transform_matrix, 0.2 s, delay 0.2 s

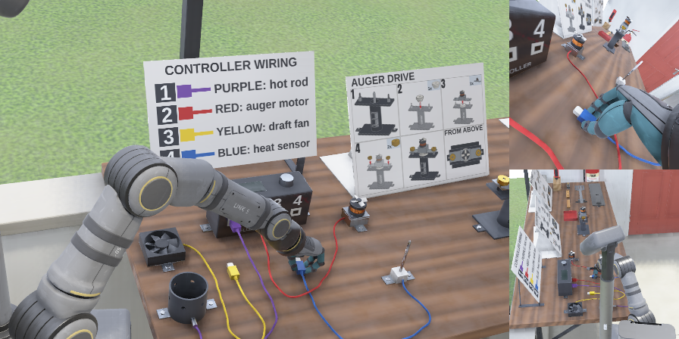R 527 268 21, -2 21 -98, 99 10 0, 13, tips 13 27 104, 18 53 105, 3 52 105. Base. Camera 166 -710 976, 19 80 -57, 98 -15 11
matrix: -0.101 0.995 -0.021 0.527 0.973 0.103 0.207 0.268 0.208 0.001 -0.978 0.021; gripper: 0.013; thumb: 0.013 0.027 0.104; index: 0.018 0.053 0.105; middle: 0.003 0.052 0.105
base: 0.000 0.000 0.000

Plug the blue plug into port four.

matrix: -0.157 0.987 -0.031 0.541 0.966 0.160 0.205 0.312 0.208 0.002 -0.978 0.051; gripper: 0.000; thumb: 0.014 0.042 0.099; index: 0.017 0.044 0.102; middle: 0.004 0.045 0.102
